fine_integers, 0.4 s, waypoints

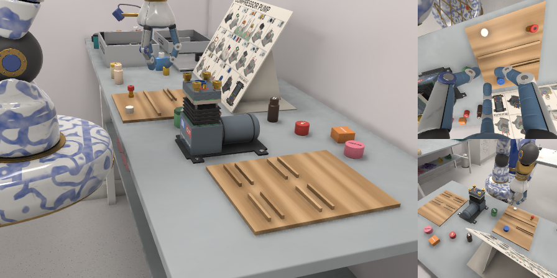R 368 244 139, 1 0 -100, 69 72 0, 30, tips 0 -23 147, 20 12 147, -20 12 146. Base. Camera 167 -825 406, 28 87 -40, 96 -29 3
36824,24351,13910,11700,29087,-29,3007,0,-2309,14665,1972,1176,14663,-1988,1168,14647,0,0,0

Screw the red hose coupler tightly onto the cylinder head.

34669,30110,11789,-1319,31326,75,3039,0,-2299,14665,1975,1214,14632,-1995,1178,14643,1,7,2
